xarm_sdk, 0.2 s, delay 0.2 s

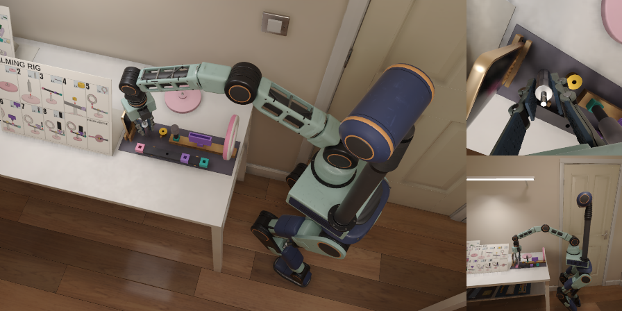R 650 229 58, -1 -1 -100, -37 -93 1, 24. Base. Camera -65 740 1511, 25 -37 -89, -81 -59 2
arm.set_servo_cartesian([650.4, 229.3, 57.8, 179.5, 0.3, -21.9])
arm.set_gripper_position(146)
base.move(0.0, 0.0, 0.0)

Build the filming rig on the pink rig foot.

arm.set_servo_cartesian([650.4, 228.3, 71.3, 179.5, 0.3, -21.7])
arm.set_gripper_position(64)
base.move(-0.2, -0.1, 0.0)
